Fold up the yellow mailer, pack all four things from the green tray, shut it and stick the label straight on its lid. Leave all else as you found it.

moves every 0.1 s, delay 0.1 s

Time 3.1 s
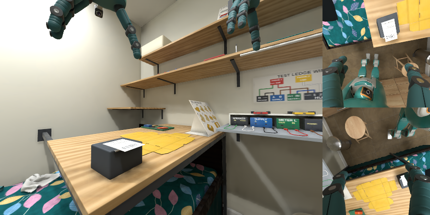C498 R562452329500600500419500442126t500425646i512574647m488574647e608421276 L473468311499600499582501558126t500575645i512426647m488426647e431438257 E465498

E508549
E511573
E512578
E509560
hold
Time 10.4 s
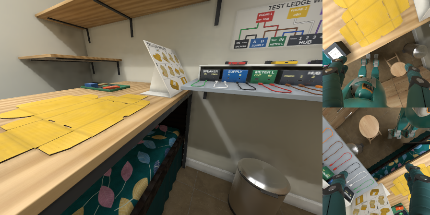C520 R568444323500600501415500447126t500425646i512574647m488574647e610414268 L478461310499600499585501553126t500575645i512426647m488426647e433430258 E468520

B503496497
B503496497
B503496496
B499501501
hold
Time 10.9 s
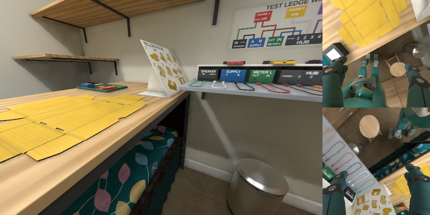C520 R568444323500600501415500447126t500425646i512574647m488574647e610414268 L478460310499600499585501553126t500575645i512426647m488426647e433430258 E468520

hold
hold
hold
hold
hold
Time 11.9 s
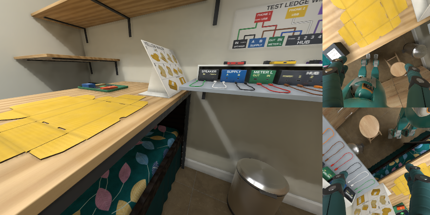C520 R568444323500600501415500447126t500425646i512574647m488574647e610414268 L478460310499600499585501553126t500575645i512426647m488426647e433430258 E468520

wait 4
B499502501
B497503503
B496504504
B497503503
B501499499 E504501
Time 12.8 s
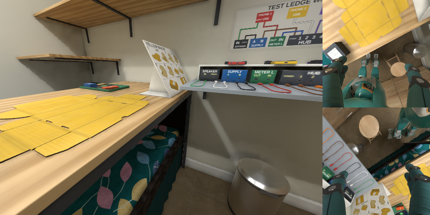C520 R568444323500600501415500447126t500425646i512574647m488574647e610414268 L478460310499600499585501553126t500575645i512426647m488426647e433430258 E468520

E524505
E553511
E579516
E587517
E573514
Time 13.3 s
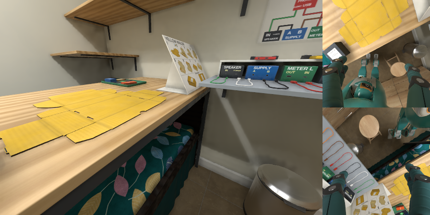C522 R584444309500600500407500463126t500425646i512574647m488574647e615413247 L493460313499600499593501537126t500575645i512426647m488426647e439429270 E478522

hold
hold
hold
hold
hold
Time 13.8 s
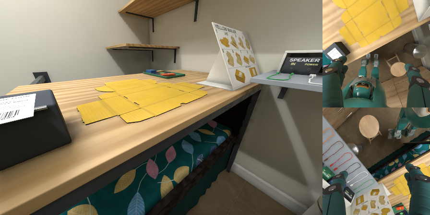C525 R602442287500600501401500487126t500425646i512574647m488574647e617412219 L515459313499600500599501512126t500575645i512426647m488426647e452428285 E493525

hold
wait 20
R501502502
R504505505
R506510509501501500500e510508507
R508514513502502501500e515513510
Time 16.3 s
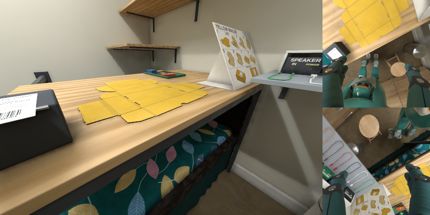C525 R602443287500600501401500488126t500425646i512574647m488574647e617412219 L515459313499600500599501512126t500575645i512426647m488426647e452428285 E493525

R509518516502501501500e517515512
R509523520502501501500e519518516
R508527525503501501500e520522520
R506531529504501500500e520525523
R503534532504501500500e519528526
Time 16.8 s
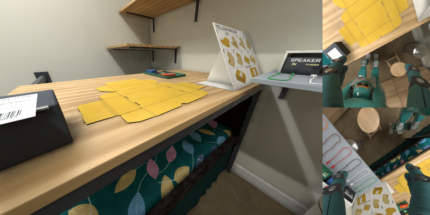C525 R607455298498600505401499490126t500425646i512574647m488574647e627422228 L515459313499600500599501512126t500575645i512426647m488426647e452428286 E493525

R498536535505500501500e518531530
R491538538506499502500e516534532
R484538539507498502500e512535535
R478537540507497502500
R471535540508497502500
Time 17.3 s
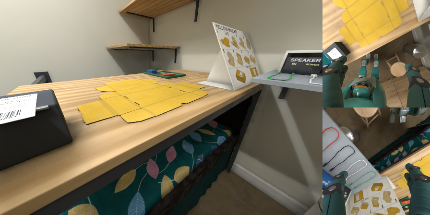C525 R604475318496599514401497489126t500425646i512574647m488574647e636440245 L515459313499600500599501512126t500575645i512426647m488426647e452428285 E493525

R464533538509496502500
R457529536509496503500e494534538
R452525534509495504500e490529536
R450521530510494505500e486528534
R448516525510495505500
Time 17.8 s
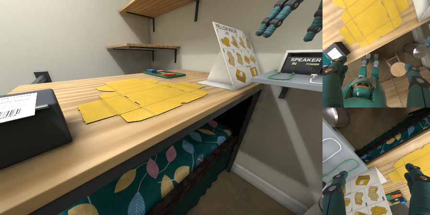C525 R583492339489595529402494481126t500425646i512574647m488574647e634459267 L515458313499600499599501512126t500575645i512426647m488426647e452428286 E493525

R449513519509495505500
R451509516508495505500
R455506512507495505500
R460504508506495505500
R466502505506496504500
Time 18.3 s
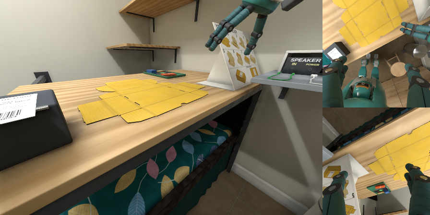C525 R555498350477588541405489470126t500425646i512574647m488574647e624472283 L515459313499600500599501512126t500575645i512426647m488426647e452428285 E493525

R474501503504497503500
R483500502503498502500
R492500501
hold
hold
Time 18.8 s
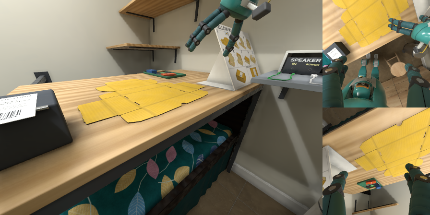C525 R543499352471584546407487465126t500425646i512574647m488574647e619475288 L515459313499600500599501512126t500575645i512426647m488426647e452428285 E493525

hold
hold
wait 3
R495505510500499501500t500507500i500494500m500494500 L492509506501497500500e489497499
R489510520501499501500t500512500i500488500m500488500 L484518512501495499500e479496499
R485513523t500511500i500489500m500489500 L480522515501494499500e476499499
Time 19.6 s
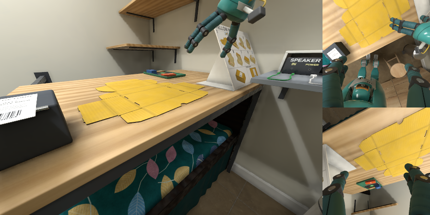C525 R541500355470584546408486464124t500429646i512570647m488570647e618476289 L513462315499600501599501515126t500575645i512426647m488426647e450428285 E493525

R485512523501499500500t500509499i500490499m500490499 L480522515502494499500e479504502
R486512523t500507500i500489500m500489500 L481521514502494499500
R487511523501499501500t500506500i500489500m500489500 L481520514501494499500
R486513522501499501500t500506500i500488500m500488500 L480521515501494499500
R486512522t500506500i500489498m500489498 L481521515502494499500
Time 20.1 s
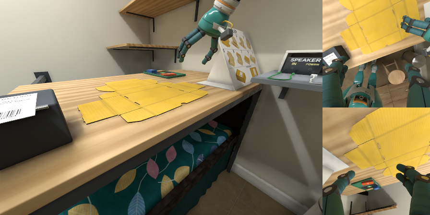C525 R533507368468583546409486462092t500443646i512552647m488552647e608481296 L502473323501600503597498526126t500575645i512426647m488426647e438430286 E493525

R486511522502499501500t500507500i500489493m500489493 L481521514502494500500
R487512523t500508500i500488487m500488487 L481521514502494500500
R487512523t500509498i500488486m500488486 L481522514502494499500
R487512522501499500500t500509494i500490490m500490490 L481521515501494499500
R486512522502499500500t500509491i500496496m500496496 L481521514501495499500
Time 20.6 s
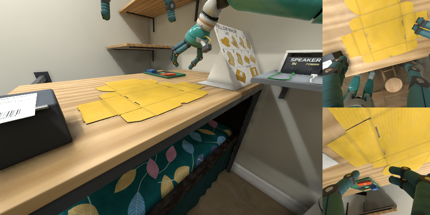C525 R525514381467582547409486461061t500455645i512532633m488532633e597485302 L491485331502600506593496537126t500575645i512426647m488426647e428437287 E493525

R486512523t500510488i500497499m500497499 L481521514502495499500
R487512522501499501500t500511489 L481521514502494499500
R487512522501499501500t500508497i500497499m500497499 L481521514502494500500
R487511523t500506503i500493498m500493498 L481521514502494500500
R486511522502499500500t500496502i500501500m500501500 L481521514502494499500
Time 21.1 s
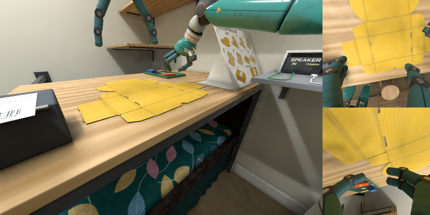C525 R518520393465581547410485459041t500470632i512527630m488527630e584487306 L481497339502600510588494547126t500575645i512426647m488426647e421443288 E493525

R487510520t500499497i500502501m500502501 L481522514501494499500
R490509517t500500495 L481521514501494499500
R495505510501500501500 L481521514502494499500
Rt500503498i500496498m500496498 L481521515502494499500
Rt500501500i500500499m500500499 L482521514502494500500
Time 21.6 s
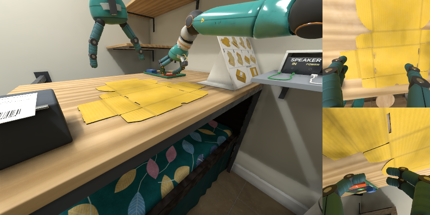C525 R513525402464580548411485457041t500470630i512528631m488528631e571486309 L470509346503599512582491557126t500575645i512426647m488426647e415450287 E493525

Ri500501500m500501500 L481521514502494500500
L481521514502494499500
L482520513502495499500
L489512508501497500500
R500500500 L497504503
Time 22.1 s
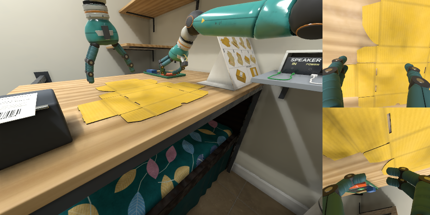C525 R513525402464579549411485457040t500471630i512528630m488528630e571486308 L460520354502599516576488564126t500575645i512426647m488426647e411457287 E493525

hold
hold
hold
hold
R501512500499498503500 L500512500
R503523501498496506500 L500524501500500499500
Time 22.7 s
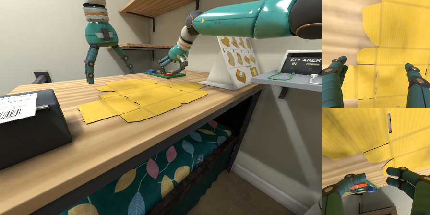C525 R513525402463579549411485457040t500471630i512528630m488528630e571486309 L460521354502599516575488565126t500575645i512426647m488426647e411457287 E493525

R503524502498496505500 L500527501
R502516501499498503500 L500520501
R501513500499499501500 L500515500
R500511500 L500512500
R499505500 L500507500
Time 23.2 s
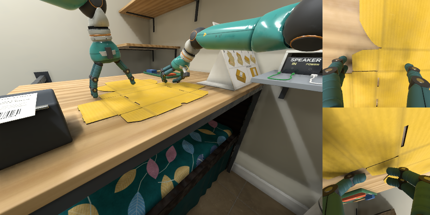C525 R514536402456578544415478453040t500471630i512528630m488528630e569491308 L460533355503599516575488565126t500575645i512426647m488426647e411463288 E493525

R501503500 L500503500
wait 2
Rt500499500 L500502500
L500504500
hold
L499504500
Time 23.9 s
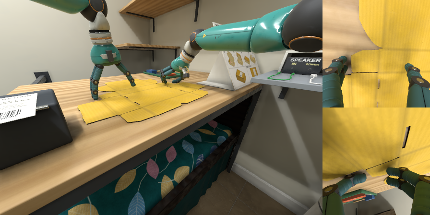C525 R513536402456578544415478453040t500471629i512528630m488528630e569492308 L460534355502599516575488565126t500575645i512426647m488425646e412464288 E493525

hold
Lm500501501
R501502499 L500503500
R502502497 L502503499501501499500
R503502495t500499501 L505502498m500502500
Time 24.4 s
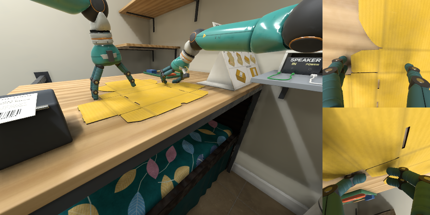C525 R513536402456578544415478453040t500471629i512528630m488528630e569492307 L460534355502599515576489564126t500575645i512426647m488425647e412464288 E493525

R503502494500501500500 L508502497
R505502494499502500500 L509501498501501499500
R512502491496502499500t500499501 L508500501501504499500m500504502
R518502488494503497500 L508500503501506499500m500505502
R522503487493503496500 L509501504501508499500
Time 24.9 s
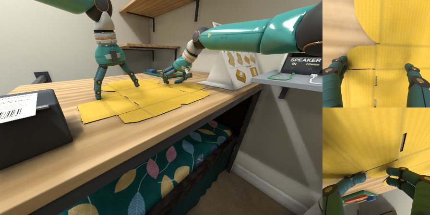C525 R517536398458580543413478456040t500471629i512528630m488528630e575493306 L464534354503599515579488560126t500575645i512426647m488424646e414464289 E493525

R522503486492503496500 L509501504501508500500m500505502
R520503486492504497500 L508501504501508500500m500505502
R517503487494504497500 L507501503501507499500m500506503
R516503486494503498500t500498501 L507501502500507499500
R516503486494503498500 L507501502500507499500
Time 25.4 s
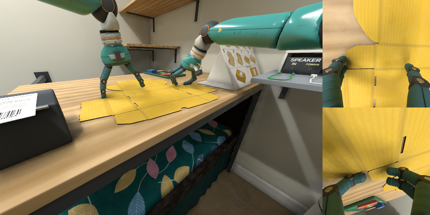C525 R527536391466587536409479464040t500471629i512528630m488528630e583492305 L468534355505599515587488548126t500575645i512426647m488424646e417465290 E493525

R516503487494503498500 L508501503501507499500m500507502
R515503487495503498500 L507501503501506499500m500507502
R510503491496502498500 L505501502
R504503497498501499500 L502501501500501499500
hold
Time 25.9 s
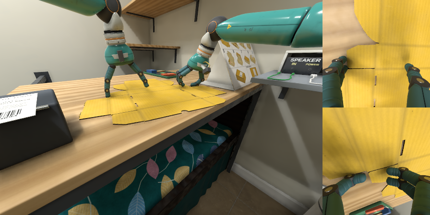C525 R534536385470590530407480469040t500471629i512528630m488528630e590491303 L471534356507599514591488540126t500575645i512426647m488426646e419466291 E493525

hold
R506503493498502500500 L504501501501503500500
R511504486496503499500 L507501501501506500500
R514504484495504498500t500498501 L508501501500507499500m500506503
R514504483494504498500 L508501501500507499500
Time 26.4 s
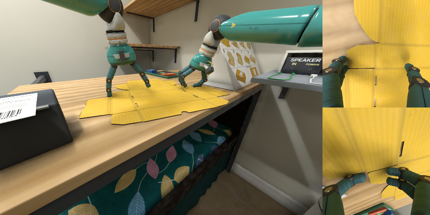C525 R536537382472591529406480472040t500471629i512528630m488528630e592491302 L473534356507599514593488535126t500575645i512426647m488426646e420466292 E493525

R513504483494504499500 L507501501501507499500
R513504483495504499500 L508501501501507499500m500506502
R512505481494504498500 L507502500500507500500
R510505479494504498500 L506502499500508500500
R509505478493504498500 L505501499500508499500m500505502
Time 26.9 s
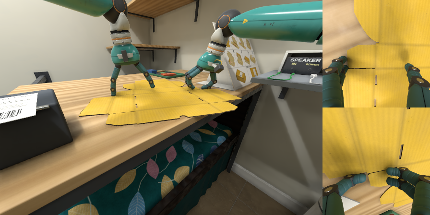C525 R543537372478595522404482481040t500471629i512528630m488528630e599491299 L477534356509599513597489521126t500575645i512426647m488427647e423467293 E493525

R509504477493504499500t500497502 L505501499500508499500
R508504475493504499500 L505501499501508499500
R507504475493504498500 L505501498501508499500m500504501
R504505484495503499500 L503501498500505499500
R502504494
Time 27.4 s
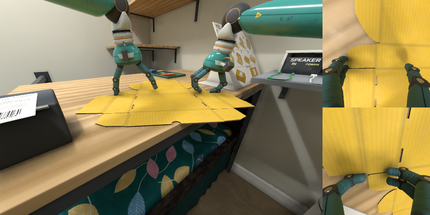C525 R547537360482598513402484489041t500471629i512528630m488528630e605490296 L479534355511599512599488507126t500575645i512426647m488427647e424467293 E493525

hold
Rt500498502 Lm500503501
R500504499
R498504499 L498501500 B500500498
R494504500500499500500 L494501499500499499500m500502501 B500500495
R490504502500498500500 L490501498500498499500 B500500491
R486504503499498501500 L486502498500497499500 B500500487
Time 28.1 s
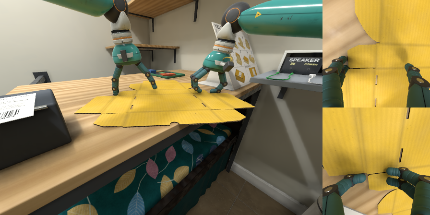C525 R546537359482598513402484489041t500471630i512528630m488528630e605490296 L478534355511599511599488507126t500575645i512426647m488427647e422467292 E493525

R483504503499497501500 L483502497500496500500 B500500484
R480504503500496500500 L481502496500496500500 B500500482
R478505504500496500500 L479501495500496499500m500502500 B500500481
R477504504500496501500 L478501495500496499500 B500500479
R477504503499496501500 L478502495500496499500m500501500 B500500479
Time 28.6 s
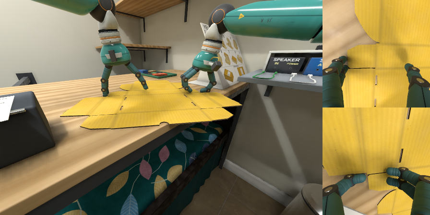C525 R538537361482598511403484484040t500471629i512528630m488528630e598491300 L470534353510599512599488512126t500575645i512426647m488427647e415467290 E493525

R478504503499496500500 L479501495500496499500 B500500479
R479504502500497500500t500498502 L479501495500496500500m500502501 B500500480
R481504502500497500500 L481501495500496500500 B500500482
R484504501500497501500 L485501495500497499500 B500500485
R487504501500498501500 L488501496500498499500m500502501 B500500488
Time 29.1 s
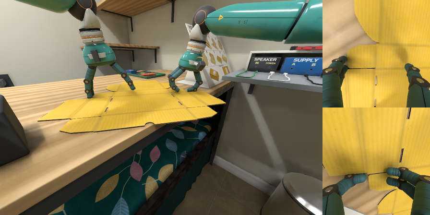C525 R524537363481598510404484476040t500471629i512528630m488528630e587490304 L458534350509599513597488520126t500575645i512426647m488426646e405466285 E493525

R490504501499499500500 L492501497 B500500491
R495504500 L495501499500499500500 B500500495
L498501500
R500504499
hold
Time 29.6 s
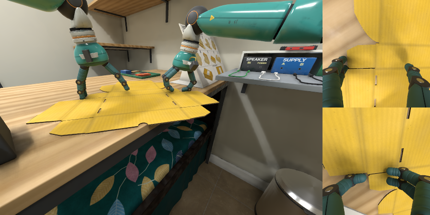C525 R520537364481598509405484474040t500471630i512528630m488528630e583490305 L453534348509599513597488523126t500575645i512426647m488426647e402465283 E493525

Rt500497501 Lm500502501
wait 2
R500483498501498499500t500497502 L501490501500500500500
R500468495502494498500 L504481503499500501500
R499471490503489498500t500501500 L513485508496500502500m500499500
R499488484503485496500 L522498514493500503500
R499495483504483495500t500502498 L526504518492500503500
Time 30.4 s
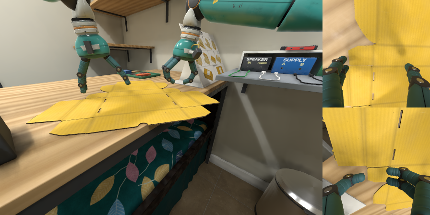C525 R520528361482598510407487465043t500469631i512528630m488528630e585486306 L456529350507599510597490523126t500575645i512426647m488427647e406463285 E493525

R499497483505483495500 L526505518492500504500
R499499482504483496500 L524505516493500504500
R499499482504483496500 L521507512494499503500
R499499483504483495500 L513510508497499502500
R499499483504483495500 L504512503499500501500
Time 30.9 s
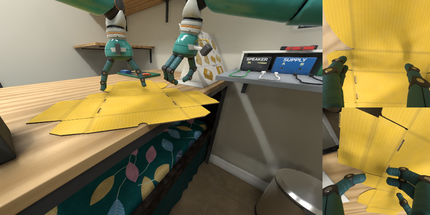C525 R519526351487598514423499436041t500471629i512528630m488528630e589485305 L469531358501600495597500524126t500575645i512426647m488426647e433467295 E493525

R498498482505483495500 L499513501
R498498482505483495500 L500512500
R499498483504483495500 L500507500
R499499483504483495500
R499499483504483496500
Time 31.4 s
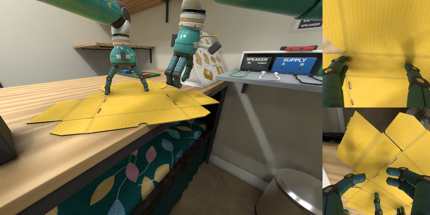C525 R518525342491598520449513415041t500471629i512528630m488528630e592483304 L470536359501600495597501524126t500575645i512425646m488426647e437470296 E493525

R499498483504483496500 Lm500500499
R499499483504483495500
R499499483504483495500 Li500502501
R499499483504483495500
R499499483505483495500
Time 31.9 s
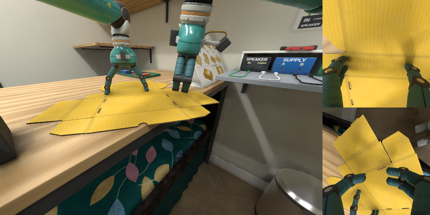C525 R518524332493596526481524405041t500471629i512528630m488528630e594482304 L470536359501600495597501524126t500575645i512425646m488426646e437470296 E493525

R498499481505483495500 Lm500500501
R496501478505483496500
R492504472505484496500 Li500503501
R488508466506486496500 Lm500501500
R481513461506491498500
